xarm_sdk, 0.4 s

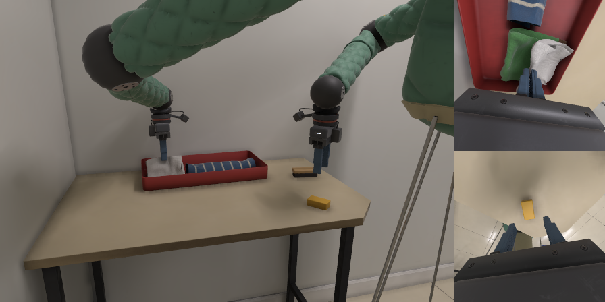R 426 -64 124, 0 0 -100, 29 -96 0, 56. L 906 173 85, -11 5 -99, -89 43 12, 3. Base. Camera -55 697 417, 73 -62 -28, -65 -76 0
right.set_servo_cartesian([426.1, -63.8, 123.9, 179.8, -0.1, 17.0])
right.set_gripper_position(432)
left.set_servo_cartesian([906.0, 173.2, 85.5, 173.2, -0.1, -115.8])
left.set_gripper_position(27)
base.move(0.0, 0.0, 0.0)

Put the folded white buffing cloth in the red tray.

right.set_servo_cartesian([426.1, -63.5, 123.9, 179.7, -0.1, 17.0])
left.set_servo_cartesian([918.9, 165.7, 75.5, 174.1, 0.3, -115.9])
left.set_gripper_position(0)
base.move(-0.1, 0.0, 0.0)
